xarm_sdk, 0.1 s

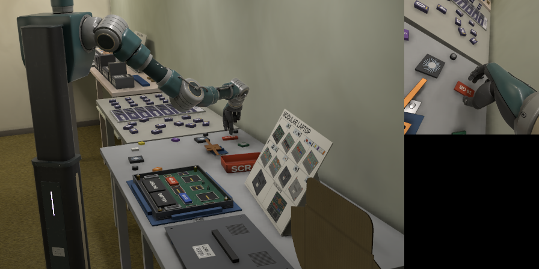R 573 -437 43, 0 1 -100, 90 44 0, 44, tips 15 17 125, 23 76 125, 7 76 125, -10 41 66, -22 40 59. Base. Camera -1691 -999 704, 92 28 -28, 28 -96 -4
arm.set_servo_cartesian([573.0, -437.4, 43.4, 179.8, -0.5, 116.2])
arm.set_gripper_position(389)
arm.move_thumb(15.2, 17.3, 124.6)
arm.move_index(23.3, 76.1, 125.2)
arm.move_middle(6.6, 76.4, 125.2)
arm.move_ring(-9.8, 40.7, 66.0)
arm.move_little(-21.8, 39.5, 59.2)
base.move(0.0, 0.0, 0.0)

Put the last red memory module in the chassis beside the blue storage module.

arm.set_servo_cartesian([575.0, -439.1, 25.2, 179.8, -0.5, 116.2])
arm.set_gripper_position(363)
arm.move_thumb(15.2, 20.3, 124.6)
arm.move_index(23.3, 74.1, 125.2)
arm.move_middle(6.6, 73.4, 125.2)
arm.move_ring(-9.8, 40.5, 65.5)
arm.move_little(-21.6, 39.5, 59.3)
base.move(0.1, 0.2, 0.0)
